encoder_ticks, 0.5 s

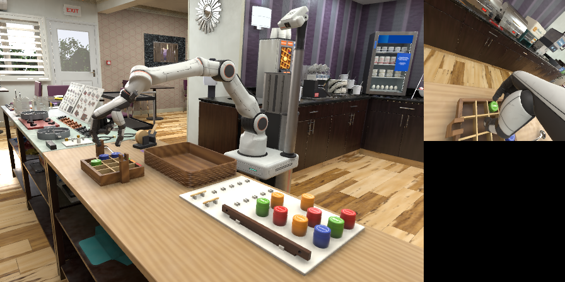R joints 8 35 66 -38 56 24, 820 -158 934, 0 -1 -100, 80 -59 1, 32, tips 21 30 176, 21 104 178, 9 62 105, -14 57 93, -31 55 85. Torso joints 374. Base. Camera 1314 938 1248, -68 -69 -25, -72 70 3
2142,2444,2797,1614,2684,2322,32,21,30,176,21,104,178,9,62,105,-14,57,93,-31,55,85,374,0,0,2048

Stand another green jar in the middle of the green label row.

2021,2322,2958,1597,2663,2376,32,21,30,176,21,103,178,9,62,106,-14,56,93,-30,56,85,374,0,0,2048
